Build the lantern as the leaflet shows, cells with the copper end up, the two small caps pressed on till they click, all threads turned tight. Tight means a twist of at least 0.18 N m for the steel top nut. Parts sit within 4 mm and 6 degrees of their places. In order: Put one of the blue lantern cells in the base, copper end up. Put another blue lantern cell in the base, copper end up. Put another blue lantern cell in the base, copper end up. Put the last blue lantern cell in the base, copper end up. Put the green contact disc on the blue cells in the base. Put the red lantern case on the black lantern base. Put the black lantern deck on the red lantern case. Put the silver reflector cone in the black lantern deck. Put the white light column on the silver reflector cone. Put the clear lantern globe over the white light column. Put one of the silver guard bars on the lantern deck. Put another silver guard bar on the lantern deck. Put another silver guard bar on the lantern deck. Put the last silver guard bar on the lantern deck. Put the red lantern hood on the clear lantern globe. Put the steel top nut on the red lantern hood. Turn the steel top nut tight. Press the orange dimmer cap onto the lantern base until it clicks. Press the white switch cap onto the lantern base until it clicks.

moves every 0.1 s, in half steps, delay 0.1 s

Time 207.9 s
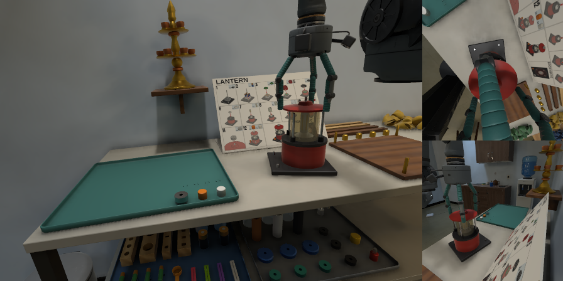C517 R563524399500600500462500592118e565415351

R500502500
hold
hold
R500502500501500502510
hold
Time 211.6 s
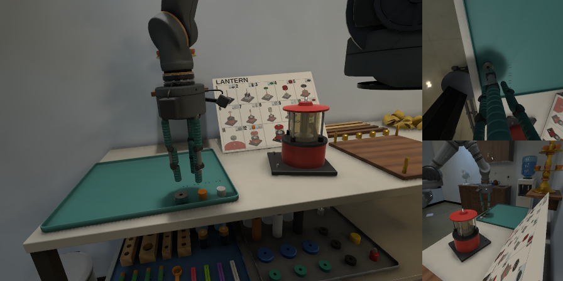C517 R479553361501600500427501569041e507433340

R485506496
hold
R500500500
hold
R500502500
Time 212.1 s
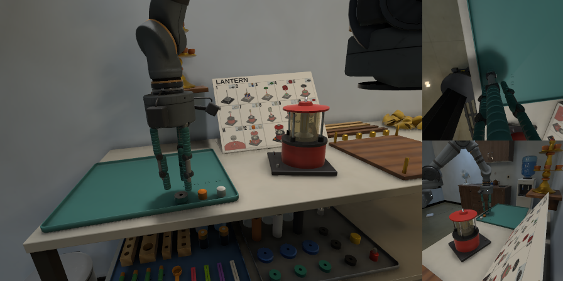C517 R476555360500600500427500568041e506434339

R500510500500498500500
R500520497
R500528497
R500530497
R499528498
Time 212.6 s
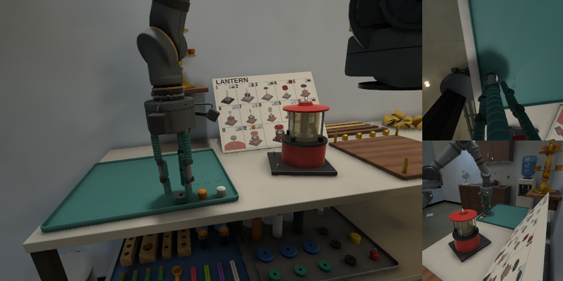C517 R476560359500600500426500567041e504437341

R500522500
R500512500
hold
hold
R500500500500500500481
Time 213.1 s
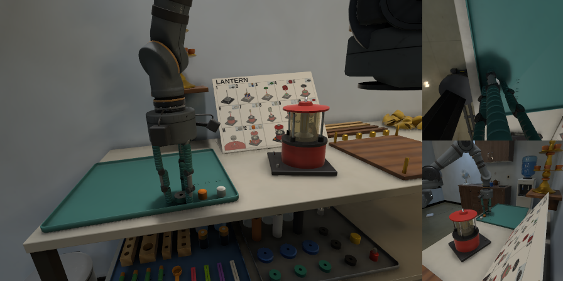C517 R476563359500600500426500567041e502439342

hold
hold
hold
hold
hold
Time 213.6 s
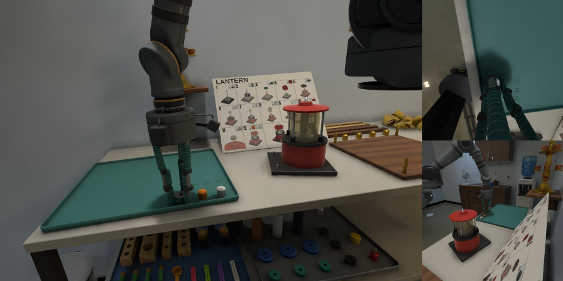C517 R476564359500600500426500567030e502439342

hold
hold
R500486500
R502468499
R508442501
R519420506
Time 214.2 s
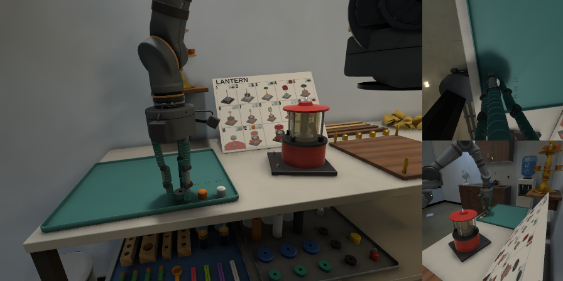C517 R476559359500600500426500567030e506434340

R539412517e560446480
R560416526499498498500
R576432532
R589448540499498498500
R596458543499496498500
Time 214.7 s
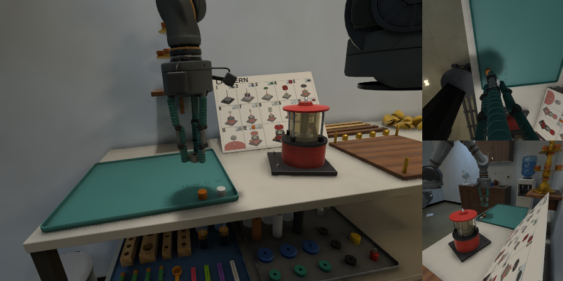C517 R491538366499600500425499567030e525421337

R599460543
R599462543500498497500
R599462543499498498500
R599462543499496498500
R599462543
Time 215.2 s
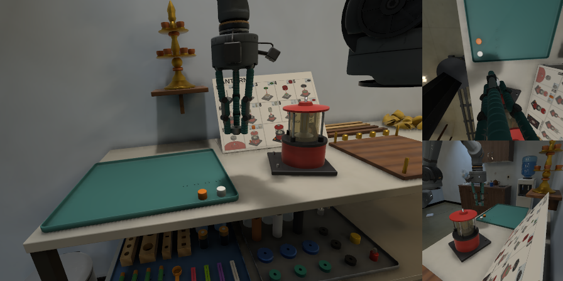C517 R517527377499600500423499564030e545415338

R596462543500496497500
R596462543
R597462545500498500500
R596462543500498500500
R592464541
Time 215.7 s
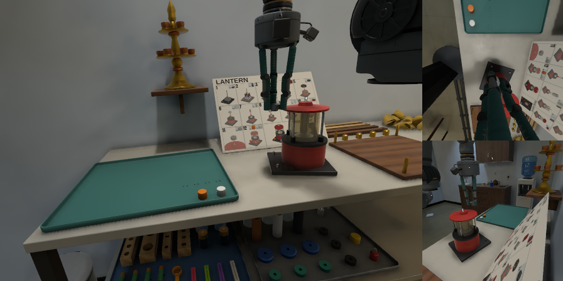C517 R543516389499600500422499562030e561413339

R581468536500498497500
R557478526
R536486516500498497500
R516494509
hold
